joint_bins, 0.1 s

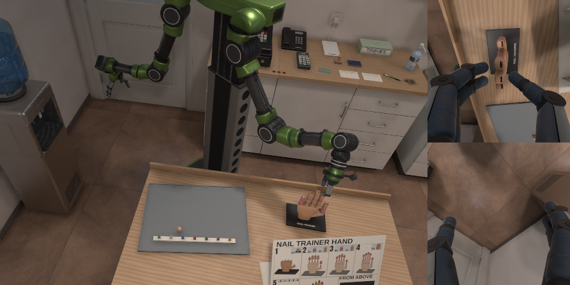R joints 59 12 79 -36 -111 -66, 248 -610 864, 0 0 -100, 100 0 0, 126, tips 0 -75 146, 12 74 147, -12 74 147. L joints 92 30 92 32 -103 129, 102 778 1095, -8 -4 -100, 87 48 -9, 29, tips 0 23 144, 12 -23 146, -12 -23 146. Torso joints 735. Base. Camera 1063 1015 2182, -52 -48 -71, -72 69 6

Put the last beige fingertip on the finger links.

128 128 128 128 128 128 255 128 128 128 128 128 128 128 128 128 127 129 132 130 123 129 138 128 130 128 128 126 128 128 126 128 128 128 128 128
